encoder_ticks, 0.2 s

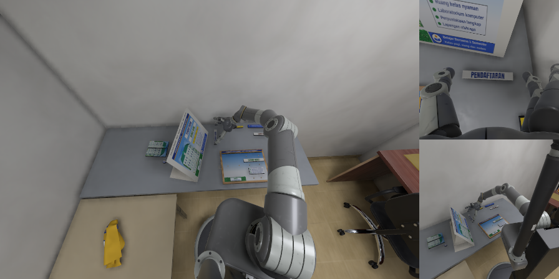R joints -2 86 32 52 -9 59 -31, 676 359 62, -19 58 -79, 95 30 0, 151, tips 0 -88 176, 30 124 157, 0 86 178, -30 124 157. Torso joints 981. Base. Camera 7 181 988, 53 19 -83, 33 -94 0
2023,3031,2408,2645,1948,2715,1691,151,0,-88,176,30,124,157,0,86,178,-30,124,157,981,0,0,2048

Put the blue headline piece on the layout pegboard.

2023,3033,2408,2644,1948,2715,1691,151,0,-89,176,30,124,157,0,86,178,-30,124,157,981,0,0,2048
